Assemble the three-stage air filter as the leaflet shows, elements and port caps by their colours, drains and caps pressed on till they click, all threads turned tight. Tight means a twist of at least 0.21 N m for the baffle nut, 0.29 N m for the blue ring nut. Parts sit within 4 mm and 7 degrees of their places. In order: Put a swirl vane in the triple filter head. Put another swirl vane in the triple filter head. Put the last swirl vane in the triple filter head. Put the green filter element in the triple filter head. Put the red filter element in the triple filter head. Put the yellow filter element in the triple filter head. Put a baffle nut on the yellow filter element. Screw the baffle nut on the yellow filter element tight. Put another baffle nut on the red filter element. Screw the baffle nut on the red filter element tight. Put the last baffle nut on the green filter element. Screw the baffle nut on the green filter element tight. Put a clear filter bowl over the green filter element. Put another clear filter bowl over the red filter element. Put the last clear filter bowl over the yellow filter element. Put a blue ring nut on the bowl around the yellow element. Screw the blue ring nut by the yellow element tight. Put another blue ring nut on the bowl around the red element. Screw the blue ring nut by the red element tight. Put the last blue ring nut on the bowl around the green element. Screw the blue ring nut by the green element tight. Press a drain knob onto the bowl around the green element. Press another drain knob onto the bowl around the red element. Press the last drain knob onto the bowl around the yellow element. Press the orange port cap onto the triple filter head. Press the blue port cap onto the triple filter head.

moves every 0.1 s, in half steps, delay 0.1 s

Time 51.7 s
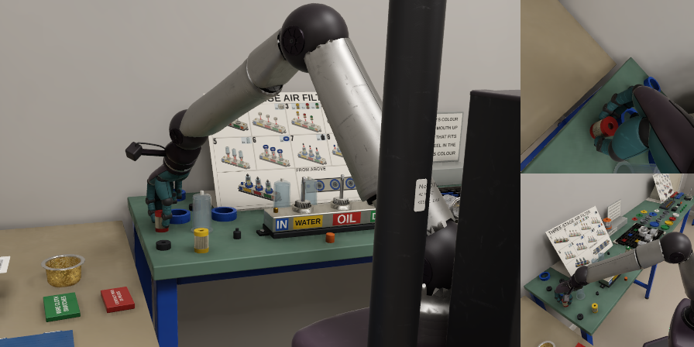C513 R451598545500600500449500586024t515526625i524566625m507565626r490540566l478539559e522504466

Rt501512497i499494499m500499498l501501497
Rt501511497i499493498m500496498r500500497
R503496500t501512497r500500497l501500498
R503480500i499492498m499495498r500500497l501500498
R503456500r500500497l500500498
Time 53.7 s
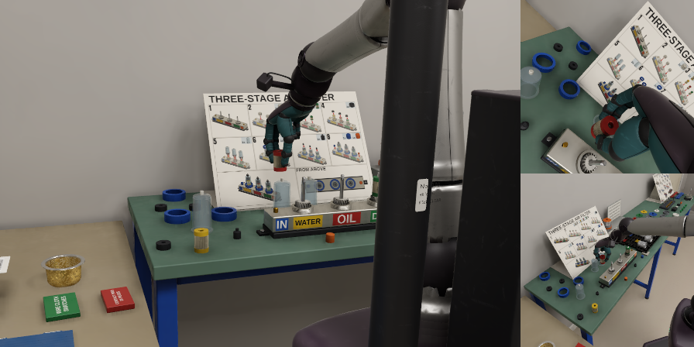C513 R521566552500600500456500590020t514530624i524565625m506565625r490543556l478542551e557489446

R653490515500504500500
R621502510
R585510508500504500500
R548512503
hold
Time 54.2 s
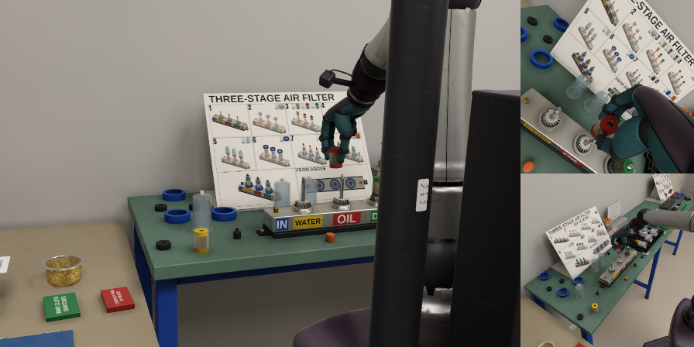C513 R546565555499600500458500591020t515530624i524565626m506565625r490543556l478542551e560489447

hold
R503500498
hold
hold
Rt502515496i498489496
hold
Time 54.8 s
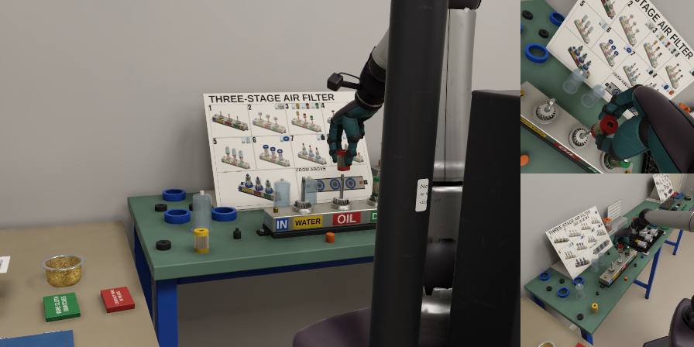C513 R548566555500600500459500591020t515530624i524564626m506565625r490543556l478542551e560489447

hold
R499500498
hold
hold
R500508497496500505500
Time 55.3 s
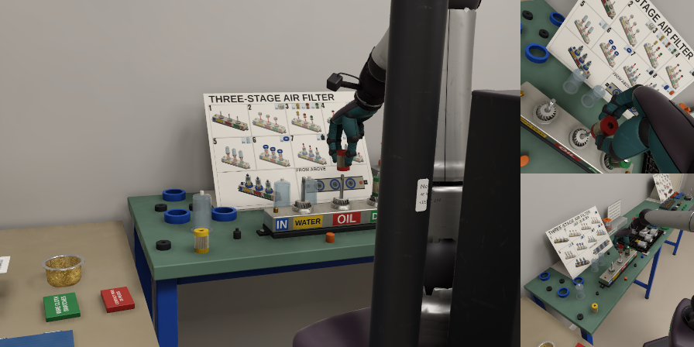C513 R548566555500600500459500591020t514529624i524564625m506565625r490543556l478542551e560489447

R503516498496500511500
R503524498496500511500
R503526498
R502534499
R502542499500500503500
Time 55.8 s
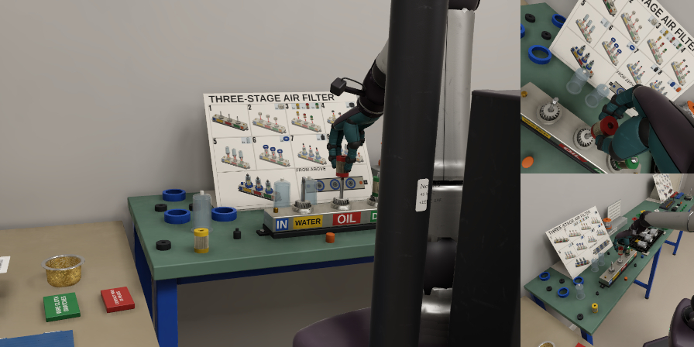C513 R548571555495600498459500591020t514529624i524564625m506565625r490543556l478542551e560489449

R502550499
R502554499
R502548499
R502538499
R500524497
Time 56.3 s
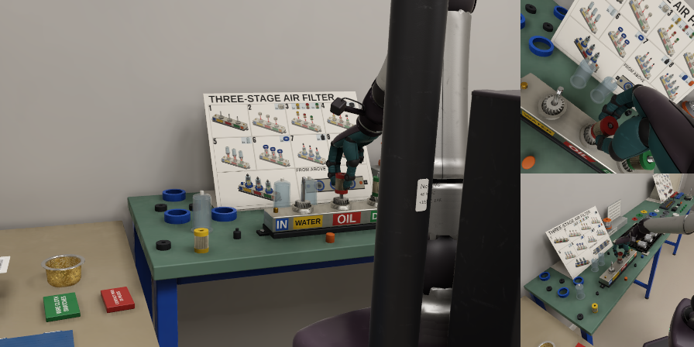C513 R548580555494600497459500591020t514529624i524564625m506565625r490543556l478542551e560490453

hold
R500504497
hold
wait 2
R502498499500496500500t501508498i499495498m500498499
R502498499500494500500t500499500i500499500m500499500
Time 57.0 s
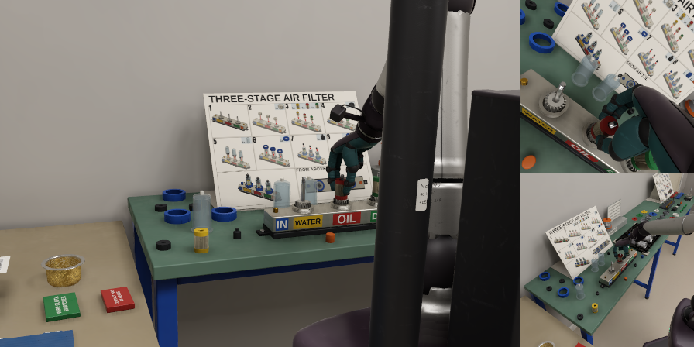C513 R547582555494600498459500591020t514529624i524564625m506565625r490543556l478542551e560490454

R502500499500494500500t500498500i500502500m500502500
Rt500496500i500504500m500504500
Rt500493500i500508500m500508500r500499502l500499501
R502498499t501494500r500500504l501497503
Rt501496500m500503500r500499504l501498505
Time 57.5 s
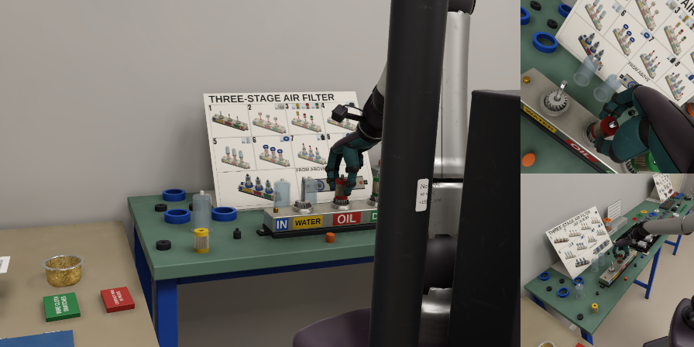C513 R547582555494600497456500590032t514523624i524570625m506570625r490542557l478541552e561490455

Rr500498506l500499503
R502496499r500498505l500500502
R502482499r500499504l500500502
R498462497
R484432489502496499500t500501500r500500502
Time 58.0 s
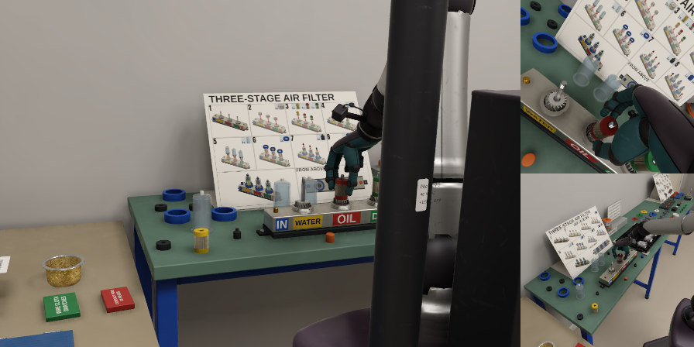C513 R548581555494600497456500590037t515521624i524573625m506572625r490541564l478539556e561490454

R462414477502488499500t500501500m500501501l501500502
R426422456502474499500t500501500
R391448438502464499500t500499500
R367482423502458496500t500499500l500500501
R356504419502460496500l500500501
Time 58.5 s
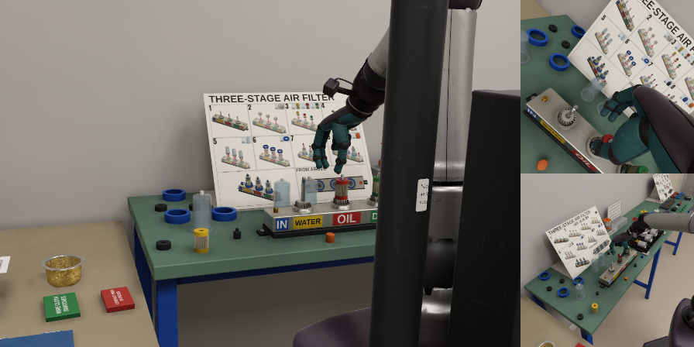C513 R535568548495600498444499583037t515521624i524573625m506573626r490540566l479539559e560488444

R355520417503460498500
R354528416502462499500i500501500
R354534416502460499500
R355536417502460499500
R355540417502462499500
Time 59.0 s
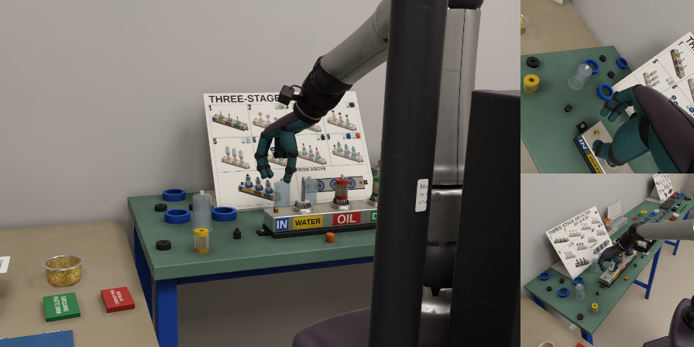C513 R506572532498600498424500565037t515521624i524573625m506573626r490540566l479539559e559488442

R359544419503462498500t500499500m500501500
R371552425503462498500
R389560434502464499500
R422560454503474500500
R452554471501484502500
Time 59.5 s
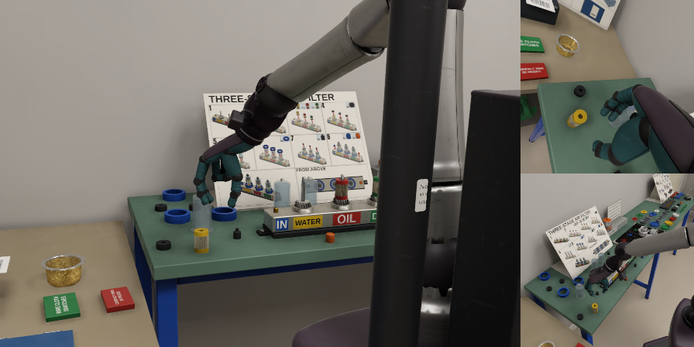C513 R479583518501600500410501543039t515520624i524574625m506574626r490540566l479539559e554489450

R479536486
hold
R500506497
hold
hold
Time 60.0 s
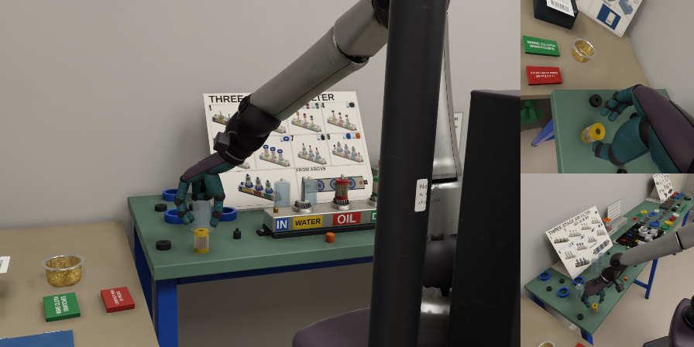C513 R475589515500600500408500538039t515520624i524574625m506574626r490540566l479539559e552490453

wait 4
R503498500
hold
hold
R504510499t500501500i500499500m500499500
R504524499
R503538498t500506499i499497500m500496499r500500499
R502544499t500503500m500497500r500499500e484508522
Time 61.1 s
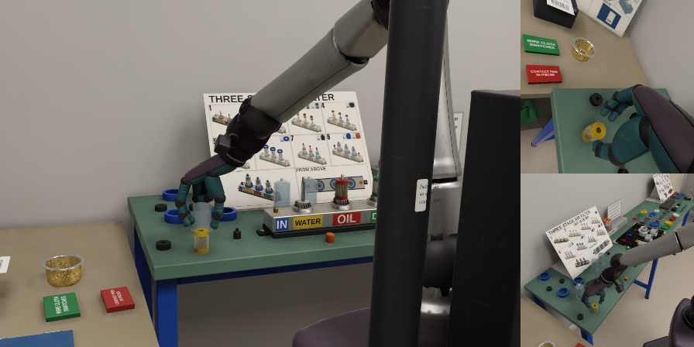C513 R475591516500600500408500538037t515521624i524573625m506573626r490540566l479539559e552491455

R502542499t500505499m500497499r500500499
R502534499t500502500i500496500m500496500r500500501
R503520500500502500500t500503500i500495500m500495500
R503510498500506500500
Rt500503501i500495500m500495500
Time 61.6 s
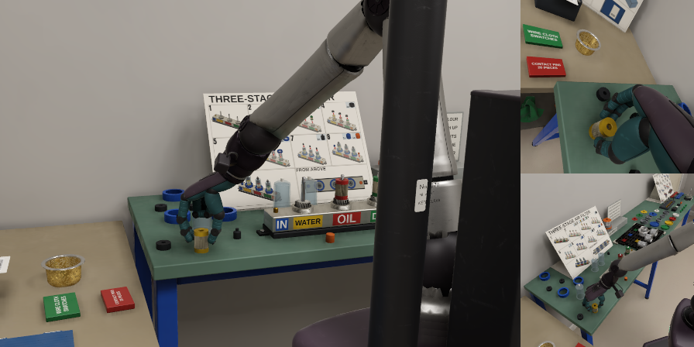C513 R475598516500600500408500539026t515526624i523567625m506567625r490540566l479539559e550492458

R503500498500506500500i500495500m500495500
R502500499500504500500t500499500i500495500m501500500
Rt500504499i500499499m500499499
Rt501512497i500497499m500496498r500500497l500500498
Rt502518495i499495498m500493497l501500497
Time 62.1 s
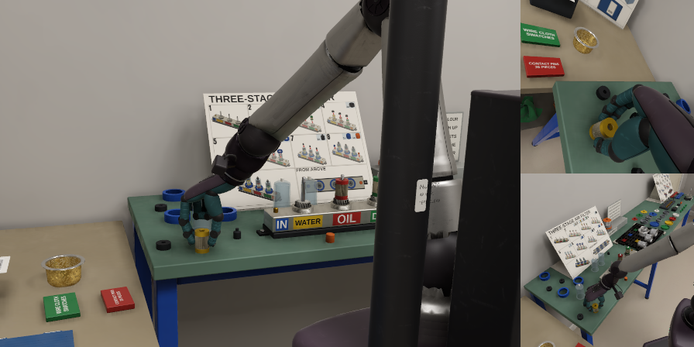C513 R475598516500600500409500542023t515526625i524564625m506565625r490540566l479539559e549492457

Rt501513497i499495499m500494498r500500497
Ri499494498m500493498r500500497l501501497
R504496499t501512497i499493498r500500497
R507480502l500500498
R515462506t501513496r500500497l500500498
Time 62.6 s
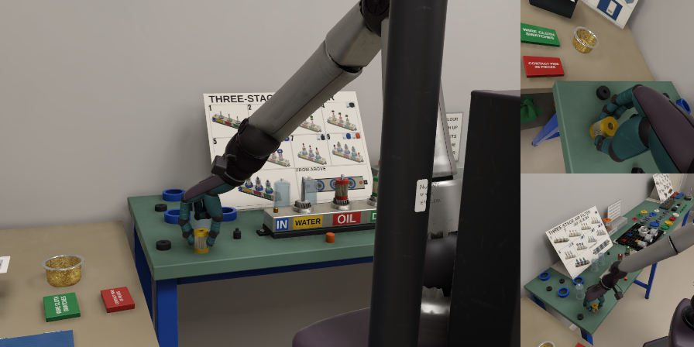C513 R475598516500600500409500542021t515528624i524564625m506564625r490540561l479540555e549492457

R539438521l500500498
R566420540t501514496m500493497r500501497l500501498
R595410558500498500500i499493498l500501498
R613408572t502514496r500501498
R626410577t502515496i499492498m499492497r500501498
